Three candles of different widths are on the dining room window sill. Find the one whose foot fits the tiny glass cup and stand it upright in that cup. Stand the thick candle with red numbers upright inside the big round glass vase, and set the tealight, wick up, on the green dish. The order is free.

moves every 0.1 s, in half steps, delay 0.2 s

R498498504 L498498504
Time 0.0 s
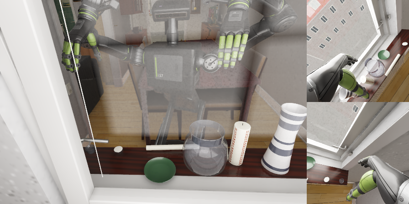C529 R439543403500600500457500410096t515488623i521606624m504606625r487607622l472604602e416533482 L552544393499600500543501590096t515512623i521394624m504394625r487393622l472396602e625524451

hold
Li501500500r500511501l500502501
Li502500500m501500500r500542494l502524507
Li502500500m502500500r502563467l506554496
Lr503549448l507560468
Lr502521458l505536455
Ll501510466
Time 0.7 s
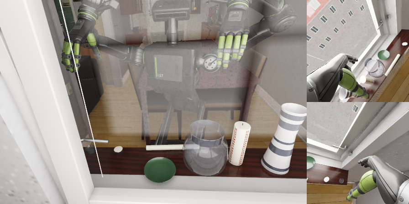C529 R439543403500600500457500410096t515488623i521606624m504606625r487607622l472604602e416533482 L552544393499600500543501590096t515512623i523395624m506394625r489458589l477452596e625523451

Ll500499485
Lt500499500i500501500m500501500r500499495
L503506499500502500500t500488501i500515501m500512500r500499496l501499497
L509522491500504500500t500488501
L514542480500508500500t500486501i501512500m500512500l500500499
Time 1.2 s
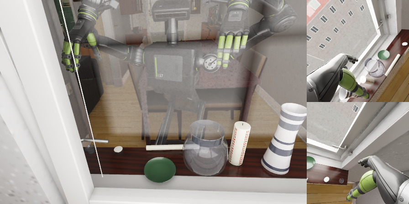C529 R439543403500600500457500410096t515488623i521606624m504606625r487607622l472604602e416533482 L553544393499600500544501590095t515508624i523400625m506398625r490460567l479461560e625524451

L520560472500512500500t500489500m500512500
L526572466500514500500t500494500i500505500m500505500
L527580462500516500500t500496500i500504500m500505500
L525582461498516499500t500496500m500501500
L525582461498516499500t500490500i500504500m500504500r500500497l501499498
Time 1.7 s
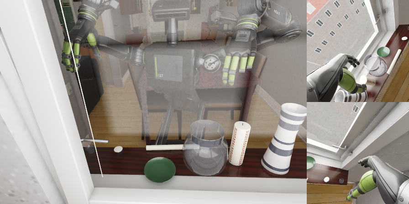C529 R439543403500600500457500410096t515488623i521606624m504606625r487607622l472604602e416533482 L559562384499600500553500585064t515493624i524414625m506413625r490460566l478461560e631538445

L526576466500514500500t500497500i500502500m500502500r500500499l501500500
L522568468500514500500t500503500i500499500m500501500r500500501
L517554475500510500500i500498500
L513538482498508499500
L506520492
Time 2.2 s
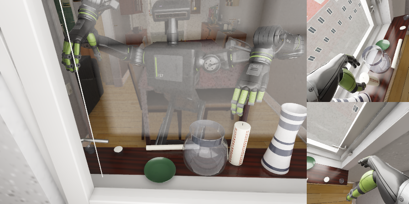C529 R439543403500600500457500410096t515488623i521606624m504606625r487607622l472604602e416533482 L565582374500600500563500577060t515490625i524416625m506416625r490460566l479461559e636553441

L503506499
hold
L498496504500500500500
hold
L499498502
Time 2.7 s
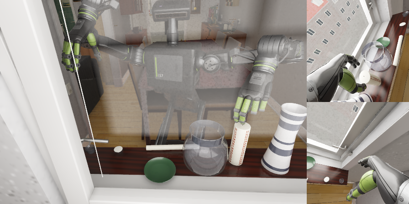C529 R439543403500600500457500410096t515488623i521606624m504606625r487607622l472604602e416533482 L566585373500600500565500576061t515491624i524415625m506416625r490460566l479461560e636556441

L502508501
L502526501
L502536501
L502540501t500499500i500502500m500501500
L499536502t500495500i500505500m500505500
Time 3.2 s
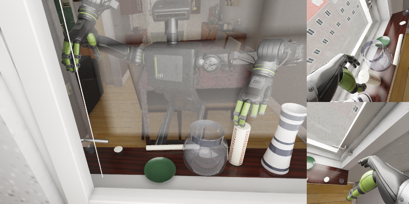C529 R439543403500600500457500410096t515488623i521606624m504606625r487607622l472604602e416533482 L567590372500600500565500576061t515491624i524415625m506416625r490460566l479461560e637560440

L499530502i500505500
L499518502500500500500t500495500i500505500m501505500
L498508504t500496500i500505500m501505500
Lt500496500i500505500m500505500
Lt500501500i500505500m500505500
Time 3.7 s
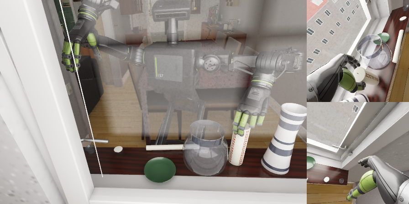C529 R439543403500600500457500410096t515488623i521606624m504606625r487607622l472604602e416533482 L567598372500600500565500576049t515486625i524422625m507422625r490460566l479461560e637565440

L499496502t500502500i500505500m500505500
Lt500493499i500502500m500503499r500500499
Lt501479497i499506499m500506498r500500497l500500498
Lt503468493i499511498m499511496l500500497
Lt503468492i498515497m499514495r500500497
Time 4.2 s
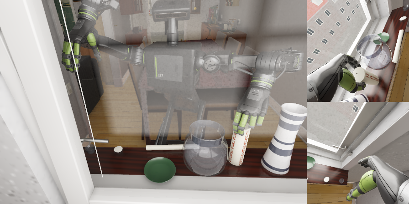C529 R439543403500600500457500410096t515488623i521606624m504606625r487607622l472604602e416533482 L567598372500600500565500576043t515484624i524426626m507426625r490460565l479461559e637565440

L499494506t503467491i498517496m499517494r500500497l501499497
Lt503468491i498518495r500500497
L498494504i498518496r500500497l501499498
Lm500516495r500500497l500500498
hold
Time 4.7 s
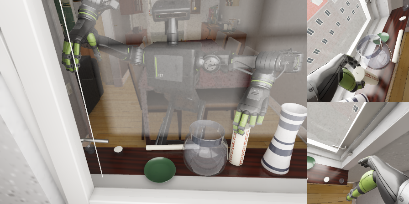C529 R439543403500600500457500410096t515488623i521606624m504606625r487607622l472604602e416533482 L567598372500600500565500576041t515483624i524426625m506427625r490460560l479460555e638566440

L499492502r500499498l500500498
L501476503
L505458504
L513438506500504500500r500499498l500499499
L519420507500508500500
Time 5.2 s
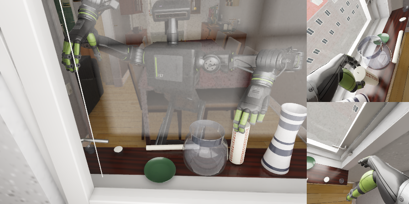C529 R439543403500600500457500410096t515488623i521606624m504606625r487607622l472604602e416533482 L568594372500600500565500576041t515482624i524426626m506428625r490459558l479460552e637564440

L514402507500510500500
L503394508500512500500t502468491r499498499l500499499
L486392506499512497500
L470396503501512498500
L457400501500512500500
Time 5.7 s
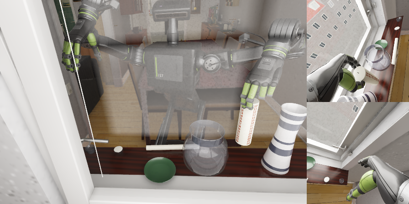C529 R439543403500600500457500410096t515488623i521606624m504606625r487607622l472604602e416533482 L569569373500600500572500570041t514482624i524426626m506428625r490457556l478458551e634546442

L446410501500512500500
L432434498500512500500
L420462495500510500500
L416486490499508502500
L418502491499508502500
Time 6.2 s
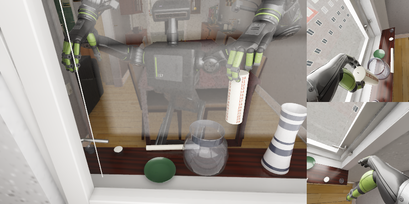C529 R439543403500600500457500410096t515488623i521606624m504606625r487607622l472604602e416533482 L553549372501600501579499561041t514482624i524426626m506428625r490457556l478458550e619526439

L436508495499506502500
L457506497499504502500
L479500501
hold
L500496504498500499500
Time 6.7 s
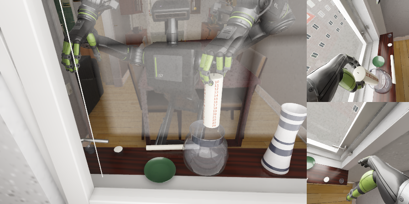C529 R439543403500600500457500410096t515488623i521606624m504606625r487607622l472604602e416533482 L538551370500600500582500557041t514482624i524426626m506428625r490457556l478458550e610522434

hold
L499500502
L499516502
L499540502
L499566502
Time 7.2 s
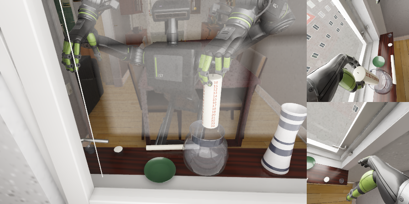C529 R439543403500600500457500410096t515488623i521606624m504606625r487607622l472604602e416533482 L538553370500600500582500557041t514482624i524426626m506428625r490457556l478458550e611523434

L497586501
L496600503
L498604504
L500596504
L500584504
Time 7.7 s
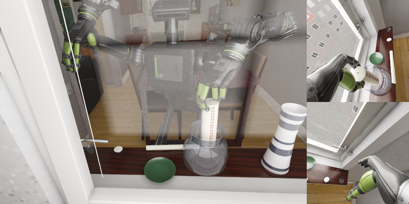C529 R439543403500600500457500410096t515488623i521606624m504606625r487607622l472604602e416533482 L538577370500600500582500557041t514482624i524426626m506428625r490457556l478458550e616530431

L498562504
L498542504
L498526504
L499518502t503475494i498514497m500511497
Lt501491499i499505499m500504499
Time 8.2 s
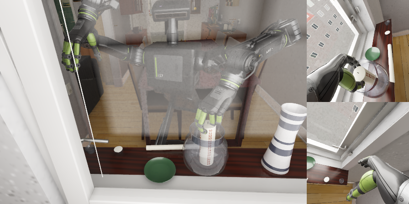C529 R439543403500600500457500410096t515488623i521606624m504606625r487607622l472604602e416533482 L538594370500600499582500557041t514482624i524426626m506428625r490457556l478458550e617535429

Lt500501500i500499500m500499500
Lt500503500i500497500m500497500
Lt500504500i500495500m500495500
Lt500504500i500494500m500494500r500502504l500502504
Lt501502500i500497500r500501504l500501503
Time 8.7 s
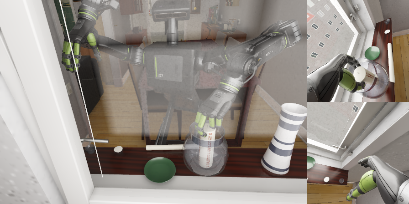C529 R439543403500600500457500410096t515488623i521606624m504606625r487607622l472604602e416533482 L538595370500600499582500557048t514486625i524422626m506424626r490457556l478458550e617535428

Lt501499500m501498500r500502507l501502505
Li500501500r500500504l501501503
Lt500498500r500500503
Lr500500502l500500502
Lr500500502
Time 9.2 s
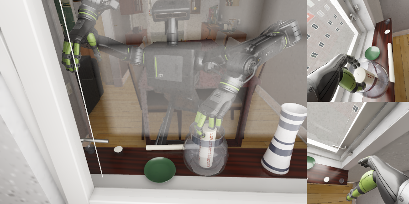C529 R439543403500600500457500410096t515488623i521606624m504606625r487607622l472604602e416533482 L538595370500600499582500557053t515488625i524420626m506420626r490459563l478461556e617535428

Lt500498500r500500502l500500502
hold
Rr500499500 Lr500501501l501500501
Ri501500500m501500500r500480501l501492504 Lr500501501l501500501
Ri502500500m502500500r501448487l503463506
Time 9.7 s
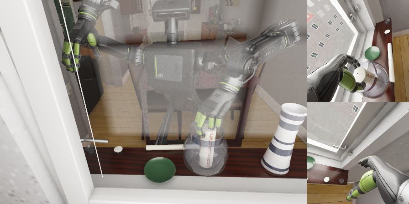C529 R439543403500600500457500410096t515488623i521606624m504606625r487606622l472604602e416533482 L538595370500600499582500557051t515487625i524420626m507420626r490459565l478461559e617535428

Ri502500500r502438457l507439486
Rr502461448l506449460
Rr502488463l504476457
Rr501499488l500497473 Lt500498500
Rr500500498l500500490 Lt500498499
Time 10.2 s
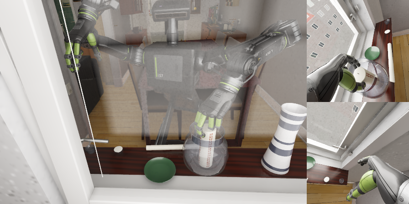C529 R439543403500600500457500410096t515488623i523605624m506606625r490540571l479538571e416533482 L538595370500600499582500557051t515486625i524420626m507420626r490460566l479461559e617535428

R499502502t500505501i500493501m500494500r500500497l500500495 L498496504
R502520501t500512501i500485501m500488500 L499482502
R505542498t500514501i500486501m500488500 L499462502
R512568494t500513500i501489500m500488500 L498440504t499500500
R515588492t500512500i501489500m500488500 L498426504t500501501
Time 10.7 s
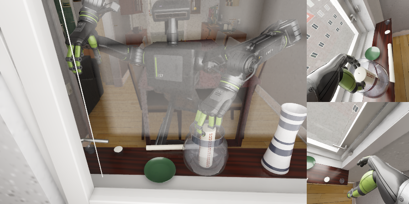C529 R440547402500600500457500410079t515499624i523592626m506595625r490540566l478539559e414535482 L538592370500600500582500557050t515485624i524420626m507420626r490460566l479461559e617535429

R517602488t500512500i500490500m501488500 L499422502
R518606486t500505500i500496500m501494500 L499426502
R518608486t500504500i500497500m500495500 L501442503
R519608489t500499500i500499500m500499500 L501460503
R519606489t500506499i500495499m500496499r500501499 L498478504
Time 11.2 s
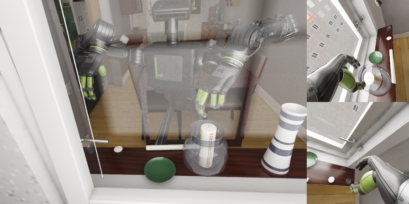C529 R444575398500600500457500410053t515513624i524580626m507581625r490540566l478539559e410548479 L538573370500600499582500557051t515486625i524420626m507420626r490460566l479461559e616530431

R520606487t500502500i500499500m500498500r500501500
R518608486t500507500i500497500m500496500r500500499
R518606486t500499500i500501500m500500501r500500501
R517600488m500501500
R516590490
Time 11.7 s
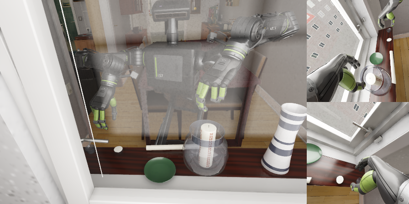C529 R449605394500600500457500410044t515518624i524577625m506577625r490540566l478539559e410561475 L538571370500600500582500557051t515486625i524420626m507420626r490460566l479461559e615529432

R512568494
R508546497
R503522499r500500499
hold
hold
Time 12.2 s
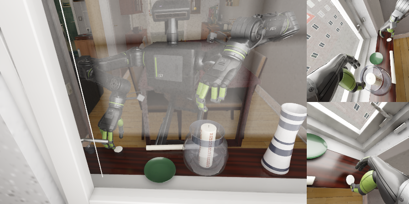C529 R452622391500600500457500410048t515515624i524578625m506579625r490540566l478539559e411570472 L538571370500600500582500557051t515486625i524420626m507420626r490460566l479461559e615529432

hold
hold
hold
R498494504
hold
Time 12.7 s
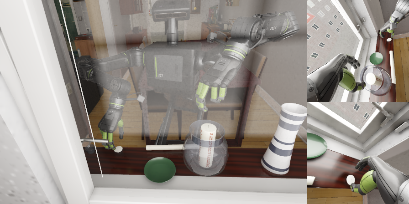C529 R452621391500600500457500410048t515515624i524578625m506579625r490540566l478539559e411570472 L538571370500600500582500557051t515486625i524420626m507420626r490460566l479461559e615529432

hold
hold
R498514508
R497532512
R497540512
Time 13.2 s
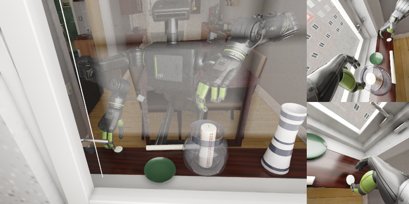C529 R452622392500600500457500410048t515515624i524578625m506579625r490540566l478539559e411570472 L538571370500600500582500557051t515486625i524420626m507420626r490460566l479461559e615529432

R497536507t500505500i500495500m500495500
R497530505
R498526504i500495500m500495500
R499514502t500504500i500495500m500495500
Ri500495500m500495500
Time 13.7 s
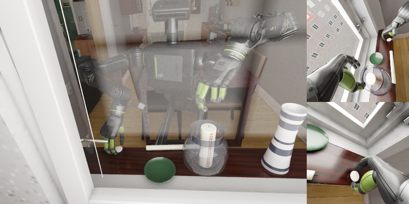C529 R451632393500600500457500410039t515519624i524573625m506574625r490540566l478539559e410575473 L538571370500600500582500557051t515486625i524420626m507420626r490460566l479461559e615529432

Rt500503500i500495500m500495500
Rt500499500i500501500m500495500
Rt500501500i500499500m500499500
Rt500506499i499497499m500499499r500500499
R500496504t500508499m500499499r500500497l501501498
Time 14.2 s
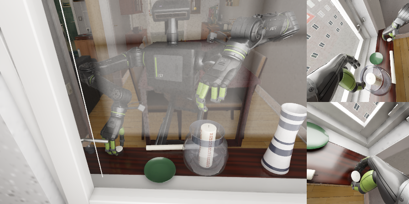C529 R451632393500600500457500410034t515520624i524570625m506568626r490540566l478539559e410575473 L538571370500600500582500557051t515486625i524420626m507420626r490460566l479461559e615529432

R501484503
R503472499498498499500t501507499i500497500m500497499r500500497l501500497
R519470489498492499500t501507499i500496500m500496499r500500497l500500498
R537476478500486500500i500495499l500500498
R558478464500480500500t501509499i499494499m500495499r500500497l500501498
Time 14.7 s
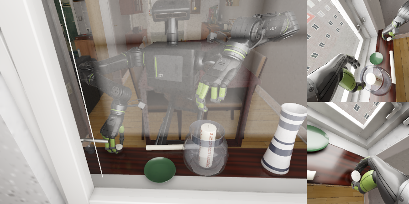C529 R453628392500600499459499409032t515522624i524569626m507569625r490540562l479539556e411573472 L538571370500600500582500557051t515486625i524420626m507420626r490460566l479461559e615529432

R573480455500476500500l501501498
R582478451500472500500t501510498r500501497l500501498
R585478448500470500500t501511498l500501498
R586480446498470499500r499501498
R583486447498470499500t501512498i499493498m499494498l500501498
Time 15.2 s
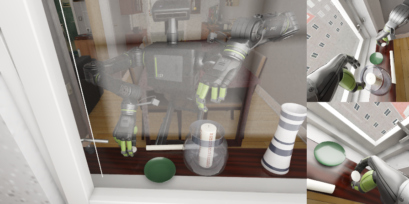C529 R473623379500600501481501402031t515522624i524568626m507568625r491541558l479541553e425571460 L538571370500600500582500557051t515486625i524420626m507420626r490460566l479461559e615529432

R577496451498472499500r499501499
R569504458498476499500t501513497
R552508470498482499500r500502499
R534508481498486499500
R515504492
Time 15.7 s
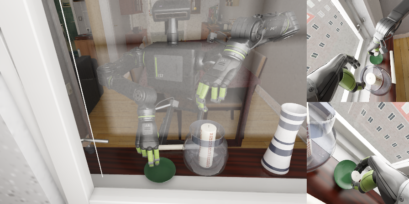C529 R493623366500600500505500400030t515522624i524568625m506567625r490542556l478542551e443573451 L538571370500600500582500557051t515486625i524420626m507420626r490460566l479461559e615529432

hold
hold
hold
R499512502
R500526500
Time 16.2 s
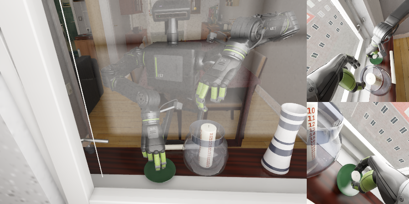C529 R495624365500600500508500400030t515522624i524568625m506567625r490543556l478542551e445573450 L538571370500600500582500557051t515486625i524420626m507420626r490460566l479461559e615529432

R499530502
R499526502
R498518504
R498510504t501509499i499495499m500496499
Rt500503500i500498500m500499500
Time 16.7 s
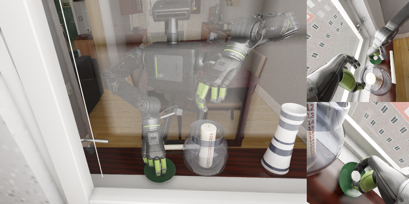C529 R495631365500600500508500400030t515522624i524568625m506567625r490543556l478542551e445577450 L538571370500600500582500557051t515486625i524420626m507420626r490460566l479461559e615529432

Rt500499500i500501500m500501500
Rt500497500i500503500m500503500 L499498502
Rt500496500i500505500m500505500
hold
Rt500499500i500503500m500504500r500499502l500499501
Rt500501500r500498506l501498505
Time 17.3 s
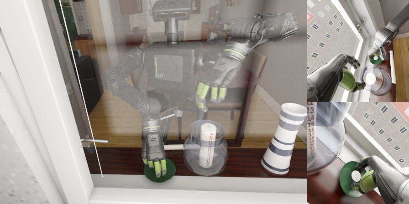C529 R494632365500600500508500400039t515518625i524573626m506572626r490543556l478542551e445578450 L538571370500600500582500557051t515486625i524420626m507420626r490460566l479461559e615529432

Rr500499504l500499504
R499498502r500497504l500499503
Rr500498504l500500502
hold
Rl500500502
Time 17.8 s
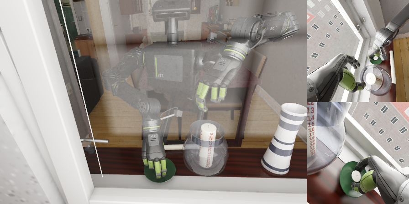C529 R494632364500600500508500400041t515519625i524574626m506575626r490540562l478540555e445578450 L538571370500600500582500557051t515486625i524420626m507420626r490460566l479461559e615529432

R499494502m501500500r500500502
R499478502l500500502
R499464506r500501501
R503462521499502502500l501500501
R509468542500506500500
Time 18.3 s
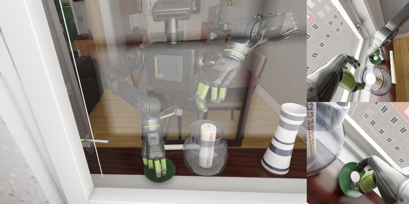C529 R495628365500600500508500400041t515519625i524574626m507575626r490540566l478540558e445576450 L538571370500600500582500557051t515486625i524420626m507420626r490460566l479461559e615529432

R516472568500508500500
R523474586500508500500t500501500i500499500m500499500l500499501
R531482593502510501500t501506499i500497499m500497499l500499500
R533488587502510501500t500504500i500496500m500496500l500500501
R529492568502508501500t500504500i500498500m500498500l501500500
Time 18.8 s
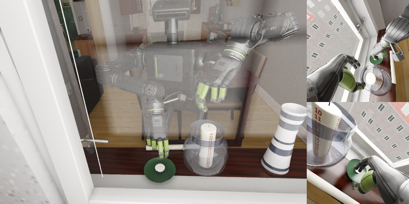C529 R500621382500600499501499400038t515520624i524573625m507573625r490540566l478539559e437569453 L538571370500600500582500557051t515486625i524420626m507420626r490460566l479461559e615529432

R519496547500506500500t500499500i500501500
R510500525t500499500i500499500
Rt500499500i500499500
Ri500499500
hold
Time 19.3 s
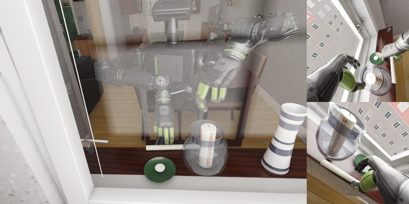C529 R505621393500600499497499400034t515522624i524571625m507571625r490540566l479539559e437568453 L538571370500600500582500557051t515486625i524420626m507420626r490460566l479461559e615529431

Rm500499500
hold
R498506504
R498522504502502501500
R498534504e504528497
R499540502
R499536502t500505500i500495500m500495500
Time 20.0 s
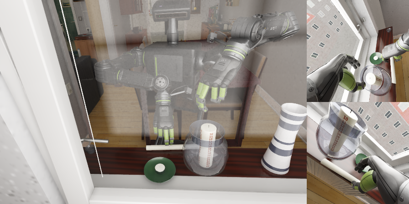C529 R505624393499600500496500400033t515522624i524571625m507570625r490540566l479539559e437571453 L538571370500600500582500557051t515486625i524420626m507420626r490460566l479461559e615529432

R499528502499500497500
R498520504i500495500m500495500
R498508504500500500500t500504500i500495500m500495500
Rt500504500i500495500m500495500
Rt500504500i500495500m500495500
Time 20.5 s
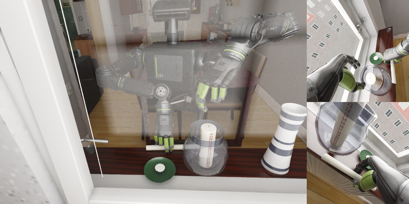C529 R505633393500600500496500400023t515527624i524565625m507565625r490540566l479539559e437575453 L538571370500600500582500557051t515486625i524420626m507420626r490460566l479461559e615529432

Rt499500500i500499500m500499500
Rt501510497i499496498m499496498r500500499l500500499
Rt502520494i498492497m499492496r500500497l500500497
R499488502t503526490i498488496m499488494
R496472503t502524491r500500497l501500497
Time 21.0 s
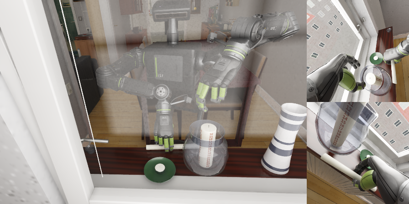C529 R505633393500600501496501400016t515530624i524561625m506561625r490540565l479539558e437575453 L538571370500600500582500557051t515486625i524420626m507420626r490460566l479461559e615529432

R488460507501502507500t502524491i498487496m499488495r500500497
R473456514503504517500l501501498
R460456518505504527500r500500497l500500498
R447454521507504532500
R441454520508506535500r500501497l500500498
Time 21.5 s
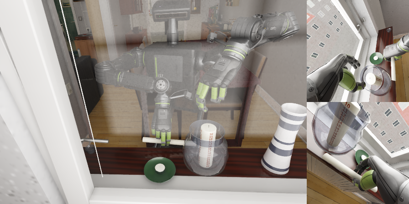C529 R499623395489599503494502400015t515531624i523562626m505561625r490540560l479540554e437567453 L538571370500600500582500557051t515486625i524420626m507420626r490460566l479461559e615529432

R437456516509508537500
R437460512508506539500
R436466509508506539500r499501498l500501499
R435468506509506537500
R435470502509506537500
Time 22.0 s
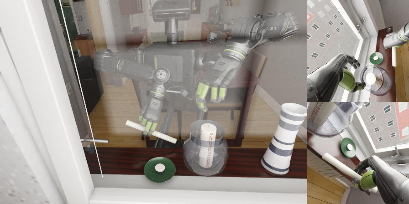C529 R481613399456589512486506401015t515531624i523562626m505561625r490541557l479540552e439554455 L538571370500600500582500557051t515486625i524420626m507420626r490460566l479461559e615529432

R433472501507508537500t501524491r500502499l500501499
R431474500507508537500
R432474498506506538500
R432474498508506539500
R432474498509506537500
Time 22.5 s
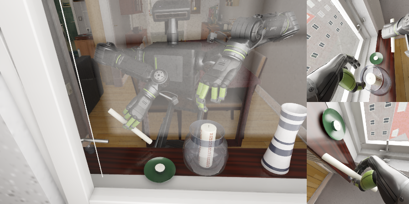C529 R462605400429568521477507403015t515531624i523561626m505561625r490543556l478542551e441548456 L538571370500600500582500557051t515486625i524420626m507420626r490460566l479461559e615529432

R432478498509506537500
R431478495507506537500e505500498
R430480493507506537500e502508496
R430484493507506537500e498516495
R430488493506506538500e496520494
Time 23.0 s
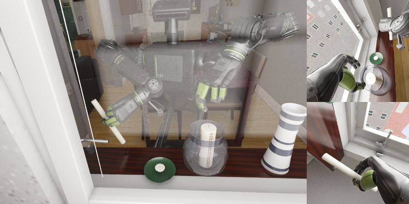C529 R443598398412537531469505405015t515531624i523561626m505561625r490543556l478542551e443546456 L538571370500600500582500557051t515486625i524420626m507420626r490460566l479461559e615529432

R433494492507506537500e497526492
R437502492508506535500e497532492
R448506493507504528500e497532492
R464506496504502520500e496526494
R479504498501500512500e497516496
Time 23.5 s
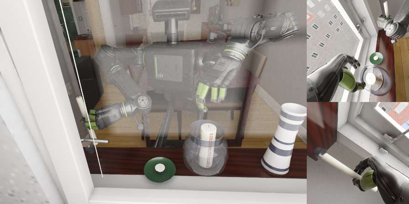C529 R425596396407506537463501407015t515531624i523561626m505561625r490543556l478542551e442553454 L538571370500600500582500557051t515486625i524420626m507420626r490460566l479461559e615529432

R490502502e499510497
R498498504499500502500
R500498504500500500500
hold
hold
